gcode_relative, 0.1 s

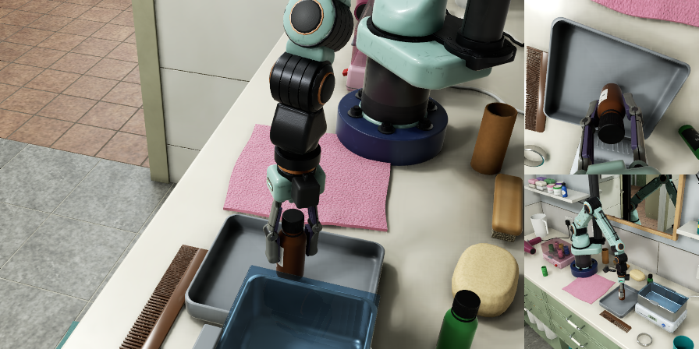R 305 213 915, 0 0 -100, -98 19 0, 31. Camera 578 642 1378, -39 -71 -59, -88 47 2

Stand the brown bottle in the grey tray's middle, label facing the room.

G91 G1 X-0.5 Y-0.5 Z-1.8 A-0.1 B0.0 C-0.4 S21.1
